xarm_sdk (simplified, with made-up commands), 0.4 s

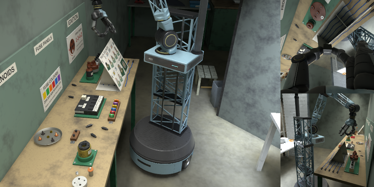R 263 -453 357, 9 25 -96, -92 38 1, 21, tips 0 -23 175, 30 103 174, 0 21 177, -30 95 176. Camera 1707 895 1003, -71 -48 -52, -57 82 2
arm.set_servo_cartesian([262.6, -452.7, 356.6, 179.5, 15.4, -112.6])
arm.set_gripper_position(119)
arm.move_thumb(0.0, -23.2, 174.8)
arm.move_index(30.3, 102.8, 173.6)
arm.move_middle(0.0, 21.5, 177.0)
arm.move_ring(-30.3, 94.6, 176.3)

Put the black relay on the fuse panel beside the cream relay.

arm.set_servo_cartesian([366.2, -400.8, 356.7, 179.7, 15.5, -101.4])
arm.set_gripper_position(36)
arm.move_thumb(0.0, -2.6, 166.3)
arm.move_index(30.3, 107.5, 170.3)
arm.move_middle(0.0, -9.9, 162.4)
arm.move_ring(-30.3, 94.7, 176.2)
